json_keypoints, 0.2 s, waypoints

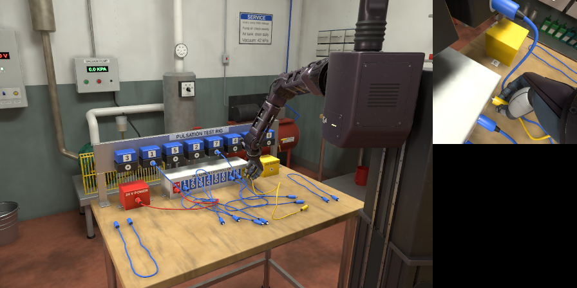R 238 -579 864, 46 -11 -88, -82 -44 -37, 7, tips 12 27 105, 19 47 106, 3 47 106, -11 42 102, -23 42 92. Base. Camera 436 759 1414, -4 -96 -28, -100 4 0
{"arm": {"points": [182.8, -565.9, 970.4, 248.8, -572.7, 869.5, 226.5, -584.7, 859.4], "thumb": [12.0, 27.4, 104.5], "index": [18.9, 47.2, 105.8], "middle": [2.9, 47.3, 105.6], "ring": [-10.8, 41.7, 102.3], "little": [-23.4, 42.5, 91.8]}, "base": [0.0, 0.0, 0.000]}

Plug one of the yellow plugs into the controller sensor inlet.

{"arm": {"points": [185.9, -570.1, 970.0, 249.0, -578.5, 867.7, 232.7, -587.4, 860.3], "thumb": [18.0, 66.1, 82.6], "index": [15.8, 24.8, 94.0], "middle": [3.8, 35.1, 99.6], "ring": [-9.8, 36.2, 99.5], "little": [-22.7, 42.2, 91.7]}, "base": [0.1, -0.1, 0.001]}
